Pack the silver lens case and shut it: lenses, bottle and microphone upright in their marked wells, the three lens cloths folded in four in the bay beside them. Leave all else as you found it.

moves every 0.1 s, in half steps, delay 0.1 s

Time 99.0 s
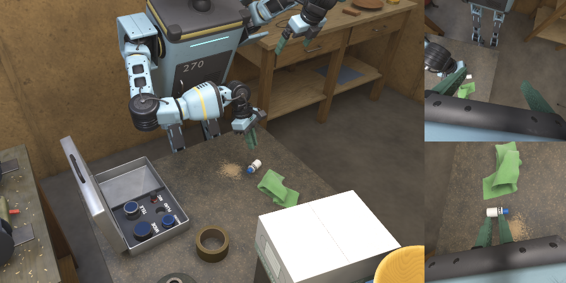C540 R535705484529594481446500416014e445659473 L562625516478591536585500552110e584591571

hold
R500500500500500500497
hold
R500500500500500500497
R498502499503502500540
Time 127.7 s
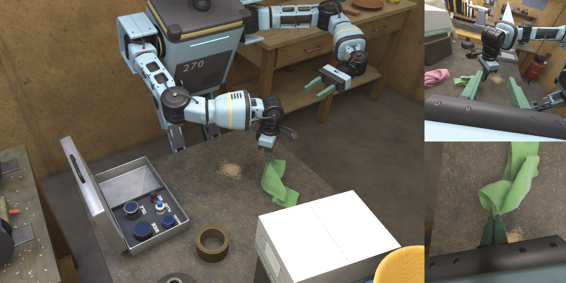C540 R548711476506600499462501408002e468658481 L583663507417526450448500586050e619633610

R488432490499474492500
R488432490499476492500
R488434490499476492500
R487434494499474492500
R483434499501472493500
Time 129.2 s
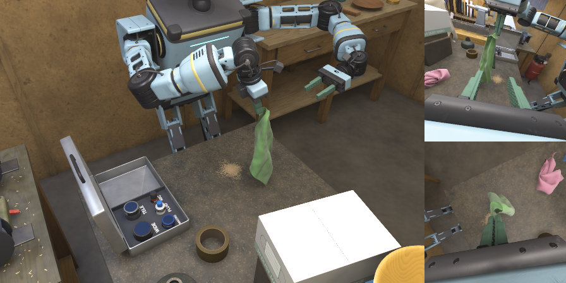C540 R534656473527596512539501408002e450636472 L583663507417526450448500586050e619633610

R494482501
hold
hold
hold
hold
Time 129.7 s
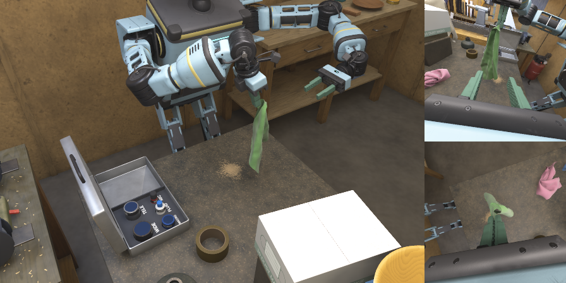C540 R533651473527595514545500411002e449634472 L583663507417526450448500586050e619633610

hold
hold
hold
hold
hold
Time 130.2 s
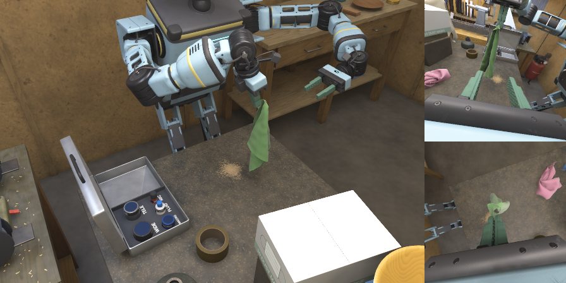C540 R533652473527595514545500411002e449634472 L583663507417526450448500586050e619633610

hold
hold
hold
hold
hold
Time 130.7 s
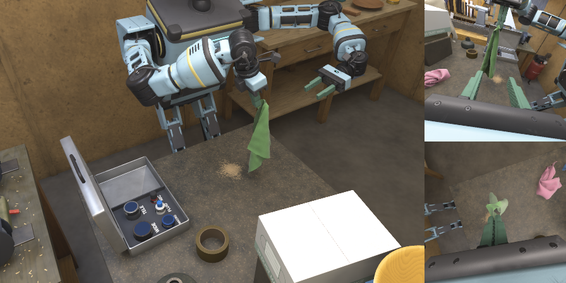C540 R533652473527595514545500411002e449634472 L583663507417526450448500586050e619633610

hold
hold
hold
hold
hold
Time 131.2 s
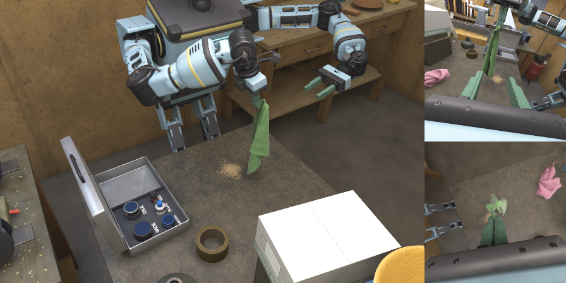C540 R533652473527595514545500411002e449634472 L583663507417526450448500586050e619633610

hold
hold
hold
hold
hold
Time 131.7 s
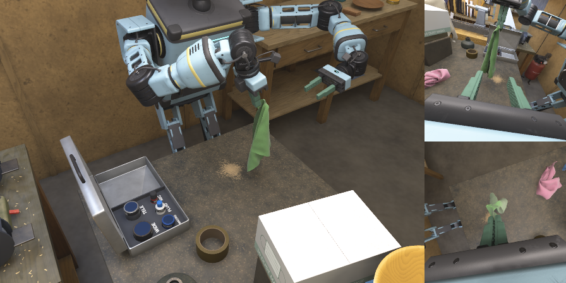C540 R533652473527595514545500411002e449634472 L583663507417526450448500586050e619633610

hold
hold
hold
hold
hold
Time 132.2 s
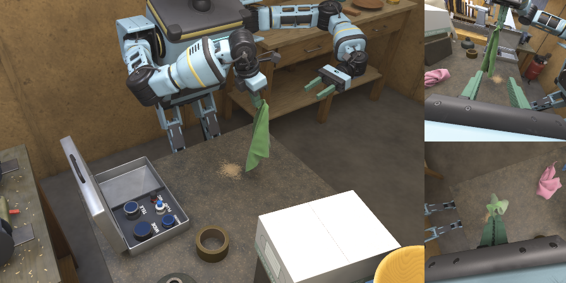C540 R533652473527595514545500411002e449634472 L583663507417526450448500586050e619633610

hold
hold
hold
hold
hold
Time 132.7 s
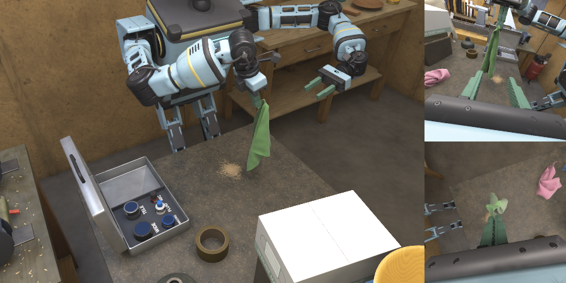C540 R533652473527595514545500411002e449634472 L583663507417526450448500586050e619633610

hold
hold
hold
hold
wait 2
R501500498500506500500 L496504499500496500494
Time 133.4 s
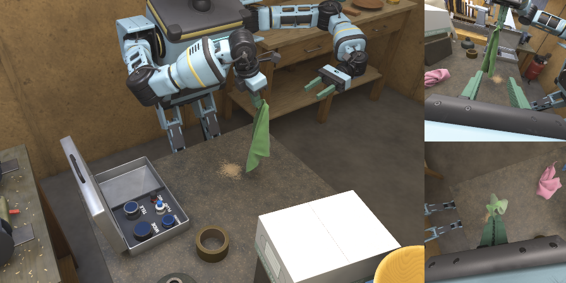C540 R533652473527595514545500411002e449634472 L583663507417526450448500586050e619633610

R503500500500512500500e496494499 L488510498500494500500
R504500498500520500500 L483516499499490502500
R504500498500524500500 L481518498499488502500
R506500499500526500500 L478518498499486502500
R506500499500528500500 L478520498499486502500
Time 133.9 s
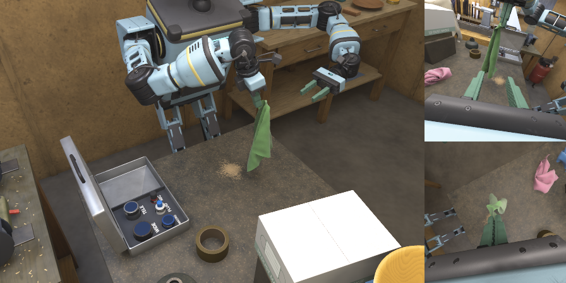C540 R534652473529595510530501405002e449634472 L579667507421525443442500581044e619634613

R506500499500528500500 L478522498500486500500
R506500499500528500500 L480520496498486499500
R504500498500528500500 L480520496499486502500
R504500498500526500500 L478520498499486502500
R506498499500526500500 L478520498499486502500
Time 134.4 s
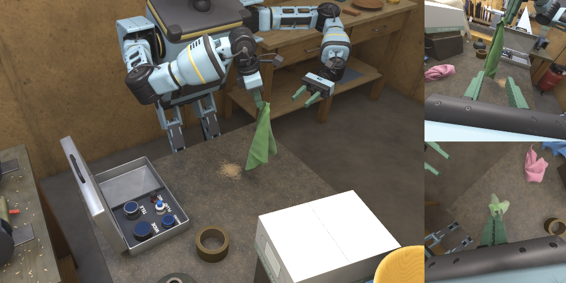C540 R535652473531595502504501400002e449633472 L573672506430524433431500573044e619637617

R506500499500528500500 L478520498499486502500
R504500498500528500500e499488502 L478520498500488500500
R504500498500526500500 L478520498498488499500
R504500498500526500500 L478520498497486500500
R504502498499528502500 L478522498499486502500
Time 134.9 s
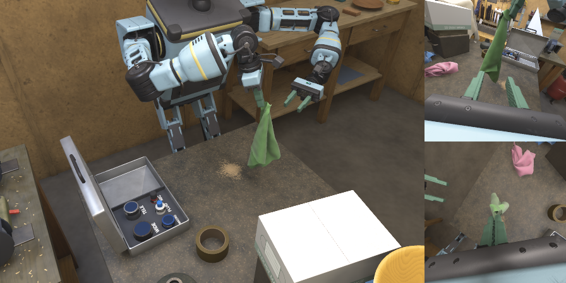C540 R536652472531595494478501402002e449631472 L567678505439523424423501563044e619641619

R504498498499528502500 L480520496499486502500
R504498498500528500500 L478520498499486502500
R504500498500528500500 L478522498500486500500
R503500500500526500500 L478520498500486500500
R503500500500526500500 L481518495499488502500
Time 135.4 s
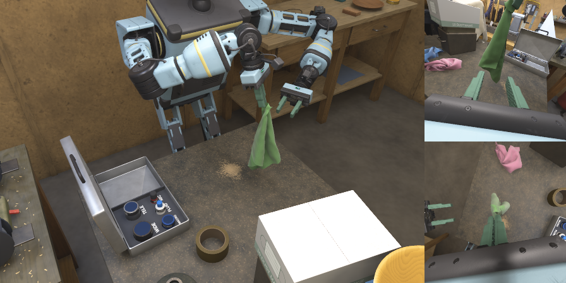C540 R537652472527595486453501412002e451629473 L562683505449522417415500552044e619650620

R504502498500528500500 L481516492499488502500
R504500498499528502500 L483512489498486499500
R503500500499526502500 L484510487498486499500
R503500500498526499500 L483512486499486502500e486548489
R504500498498528499500 L484512485499486502500e484550487
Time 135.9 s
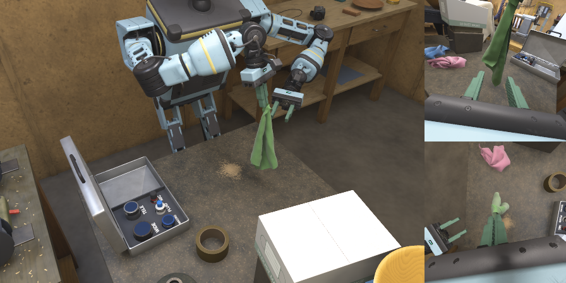C540 R538652472523595480432500426002e455628474 L557687502460521411409501541044e617661618

R503500500500528500500 L484512485498486499500e486544486
R503500500500528500500 L486510486498486499500e485540483
R504500498500528500500 L483510486499486502500
R503500500500526500500e509478508 L483510486499486502500
R503500500500526500500e504470508 L486510486500486500500
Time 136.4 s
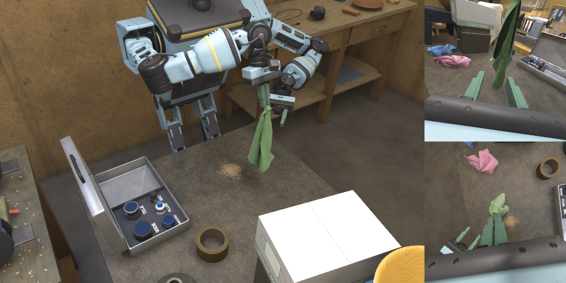C540 R539652471517595474415500447002e458627476 L552690498472519406404500529044e613674614

R503498500500528500500 L486510486498486499500
R503500500500528500500 L483512486498488499500
R503500500499526502500e514478511 L484512487499486502500
R503500500500526500500e511472512 L486510486499486502500
R502498501500528500500 L484510487500486500500
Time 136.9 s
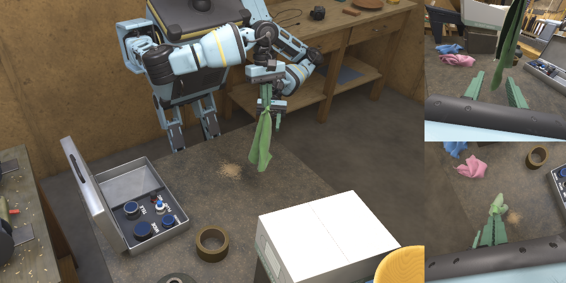C540 R540652471509595470405500470002e461621478 L548693494484518403401500516044e607683608

R502500501500528500500 L484512487500486500500
R503500500500526500500e515492510 L484510485498486499500
R503500500500526500500e511482512 L486512486498486499500
R502500501500526500500e513476513 L484510487499488502500
R502500501500522500500 L488508493499490502500
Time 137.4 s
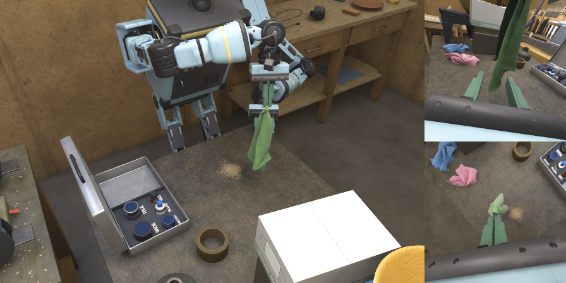C540 R541652471502595470400500496002e465617481 L544696490497518402400500503044e600692601

R502500501500514500500 L492506494500492500500
R501500498500508500500
hold
L499500502
hold
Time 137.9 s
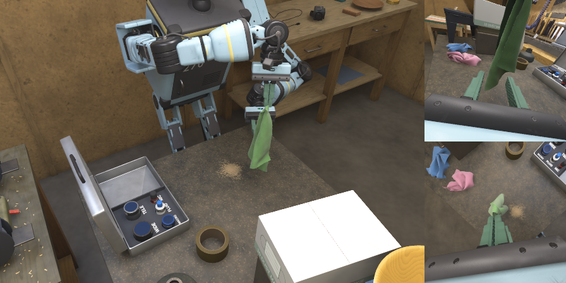C540 R541652471499595470400500506002e467615483 L543697489502518402400500498044e596696598

hold
hold
hold
hold
hold
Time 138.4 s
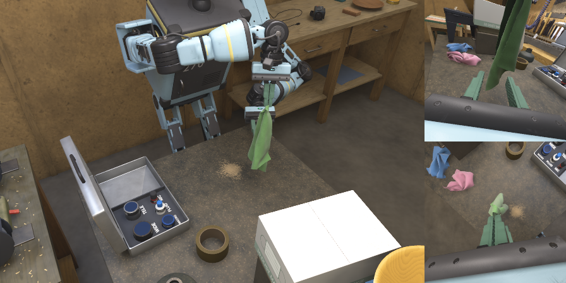C540 R541652471499595470400500505002e467615483 L542697489501518402400500499044e596696598

hold
hold
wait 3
L504500495498506499500
L510500490498514499500
L516502487500522500500
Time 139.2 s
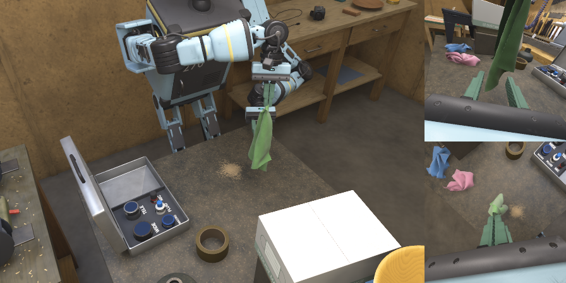C540 R541652471499595470400500505002e467615483 L543697489498517401400501502044e596695599

L520500485499526502500
L521500484499528502500
L521500484500528500500
L520500485500528500500
L520502485500530500500
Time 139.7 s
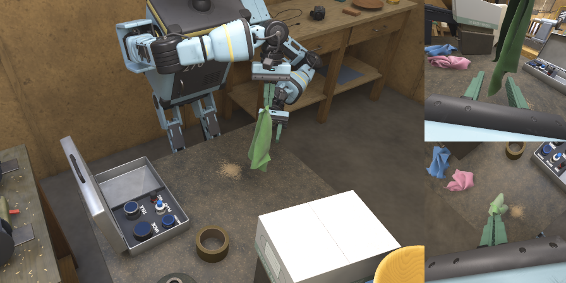C540 R541652471499595470400500505002e467615483 L549697484472516405404500529044e606683601

L521500486500530500500
L520500485499528502500
L515500484499528502500
L510500482500528500500
L508500481500528500500
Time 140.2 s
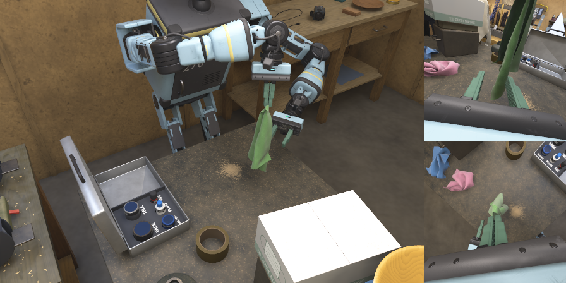C540 R541652471499595470400500505002e467615483 L553697479447515417416500554044e610672596

L506502479499528502500
L506500479499528502500
L508500481500528500500
L508500481500528500500
L507500482500528500500
